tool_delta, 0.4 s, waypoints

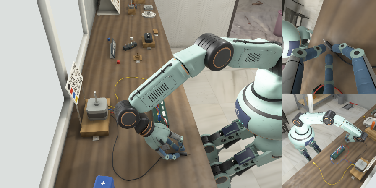R 135 695 514, 72 69 -5, -69 72 5, 16, tips 0 -16 147, 14 8 147, -14 8 147. Base. Camera 723, 0 64 77, 100 0 0

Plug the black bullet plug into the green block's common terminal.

R500508513503500500499i499501500m500500500 B500500500
